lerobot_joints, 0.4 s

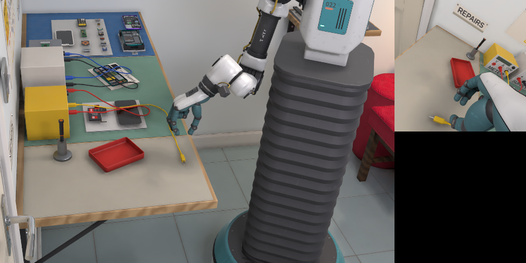R joints 1 10 118 -24 -97 63, 391 -361 106, 13 0 -99, 39 -92 5, 24, tips 15 27 124, 23 66 125, 6 66 125, -10 40 66, -21 39 59. Torso joints 436. Base. Camera 1713 -14 1020, -81 -19 -56, -28 96 8
{"j1.pos": 1.1, "j2.pos": 10.0, "j3.pos": 118.4, "j4.pos": -24.5, "j5.pos": -97.0, "j6.pos": 63.0, "grip.pos": 25, "thumb_x.pos": 15.2, "thumb_y.pos": 27.1, "thumb_z.pos": 124.1, "index_x.pos": 23.3, "index_y.pos": 66.4, "index_z.pos": 125.2, "middle_x.pos": 6.2, "middle_y.pos": 66.4, "middle_z.pos": 125.4, "ring_x.pos": -10.0, "ring_y.pos": 40.4, "ring_z.pos": 66.2, "little_x.pos": -21.2, "little_y.pos": 39.0, "little_z.pos": 59.4, "t1.pos": 435.8, "forward.pos": 0.0, "left.pos": 0.0, "turn_left.pos": 0.0}

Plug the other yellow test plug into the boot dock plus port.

{"j1.pos": -0.9, "j2.pos": 9.8, "j3.pos": 114.9, "j4.pos": -24.0, "j5.pos": -93.2, "j6.pos": 65.0, "grip.pos": 25, "thumb_x.pos": 15.2, "thumb_y.pos": 26.6, "thumb_z.pos": 124.4, "index_x.pos": 23.2, "index_y.pos": 66.4, "index_z.pos": 125.2, "middle_x.pos": 6.1, "middle_y.pos": 67.0, "middle_z.pos": 125.5, "ring_x.pos": -10.1, "ring_y.pos": 40.8, "ring_z.pos": 65.9, "little_x.pos": -21.4, "little_y.pos": 39.4, "little_z.pos": 59.1, "t1.pos": 435.8, "forward.pos": 0.0, "left.pos": 0.0, "turn_left.pos": 0.0}
